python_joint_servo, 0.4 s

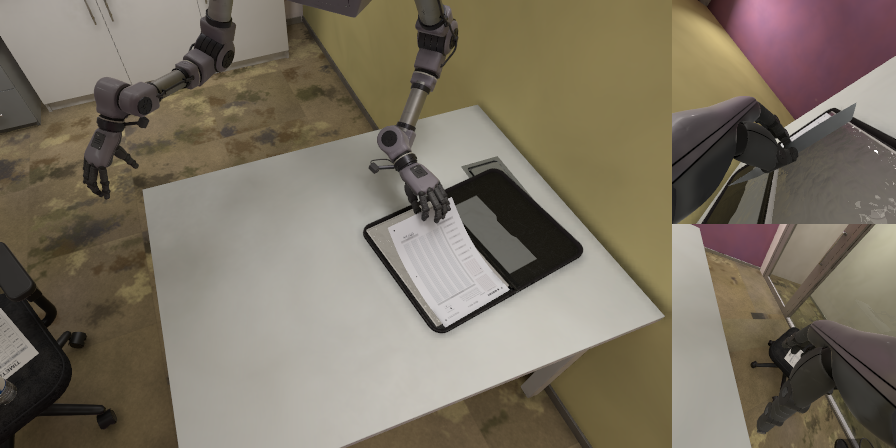R joints 5 15 98 14 -65 2, 511 -355 934, 0 0 -100, 100 0 0, 96, tips 15 -12 123, 26 105 124, 5 106 125, -16 106 122, -40 102 103. L joints -43 5 92 -91 -52 127, 201 399 864, 30 45 -84, -46 -70 -54, 15, tips 22 -41 124, 21 -54 121, 5 -87 125, -14 -87 122, -36 -87 109. Torso joints 600. Base. Camera 975 543 1811, -54 -29 -79, -46 89 -1
right.servo_j([0.081, 0.255, 1.702, 0.237, -1.133, 0.036])
right.gripper.move(0.096)
right.move_thumb(0.015, -0.012, 0.123)
right.move_index(0.026, 0.105, 0.124)
right.move_middle(0.005, 0.106, 0.125)
right.move_ring(-0.016, 0.106, 0.122)
right.move_little(-0.040, 0.102, 0.103)
left.servo_j([-0.750, 0.082, 1.603, -1.593, -0.908, 2.219])
left.gripper.move(0.015)
left.move_thumb(0.022, -0.041, 0.124)
left.move_index(0.021, -0.054, 0.121)
left.move_middle(0.005, -0.087, 0.125)
left.move_ring(-0.014, -0.087, 0.122)
left.move_little(-0.036, -0.087, 0.109)
torso.move(0.600)
base.move(0.000, 0.000, 0.000)

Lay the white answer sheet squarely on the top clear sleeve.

left.servo_j([-0.734, 0.003, 1.470, -1.695, -0.874, 2.329])
left.gripper.move(0.000)
left.move_thumb(0.022, -0.044, 0.122)
left.move_index(0.021, -0.050, 0.120)
left.move_ring(-0.015, -0.088, 0.122)
